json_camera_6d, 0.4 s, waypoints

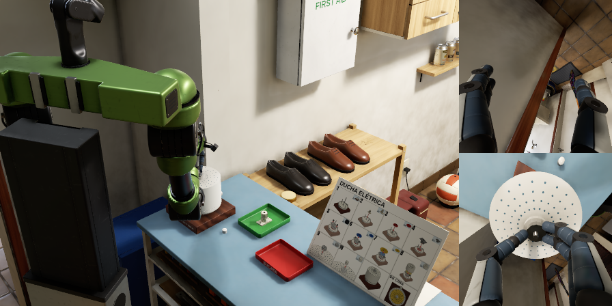R -120 66 2060, 2 88 48, -30 47 -83, 21, tips 0 -20 144, 12 19 146, -12 18 146. L -836 -43 2183, -20 56 81, -37 72 -59, 126, tips 0 75 145, 12 -74 147, -12 -74 147. Base. Camera 2129, -2 -87 -49
{"right": {"position": [-0.120, 0.066, 2.060], "rotation": [0.953, 0.131, -0.273, -0.302, 0.466, -0.832], "gripper": 0.021, "thumb": [0.000, -0.020, 0.144], "index": [0.012, 0.019, 0.146], "middle": [-0.012, 0.018, 0.146]}, "left": {"position": [-0.836, -0.043, 2.183], "rotation": [0.909, 0.411, -0.065, -0.368, 0.721, -0.587], "gripper": 0.126, "thumb": [0.000, 0.075, 0.145], "index": [0.012, -0.074, 0.147], "middle": [-0.012, -0.074, 0.147]}, "base": [0.000, 0.000, 0.000]}

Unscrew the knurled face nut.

{"right": {"position": [-0.119, 0.065, 2.061], "rotation": [0.957, 0.126, -0.261, -0.289, 0.475, -0.831], "gripper": 0.007, "thumb": [0.000, -0.007, 0.139], "index": [0.012, 0.009, 0.143], "middle": [-0.012, 0.008, 0.143]}, "left": {"position": [-0.836, -0.043, 2.184], "rotation": [0.909, 0.412, -0.064, -0.368, 0.721, -0.587], "gripper": 0.126, "thumb": [0.000, 0.075, 0.145], "index": [0.012, -0.074, 0.147], "middle": [-0.012, -0.074, 0.147]}, "base": [0.000, 0.000, 0.000]}
